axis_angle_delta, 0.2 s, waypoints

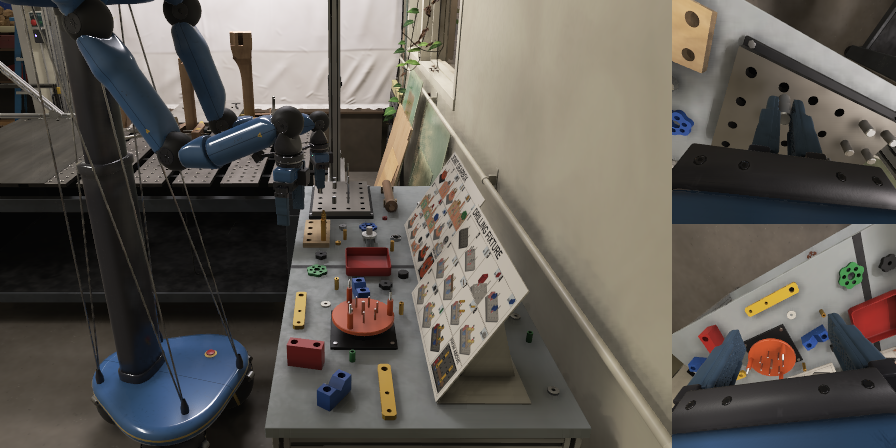R 586 -228 257, 0 0 -100, 0 100 0, 94. L 462 375 104, 0 0 -100, -52 86 0, 15. Base. Camera 1051 -1411 798, -26 87 -41, 96 28 0

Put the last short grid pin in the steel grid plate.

right position: 0.0 0.0 0.0
left position: -0.1 0.0 -1.9; rotation: -0.76 -0.60 0.26 0.1; gripper: 0.0
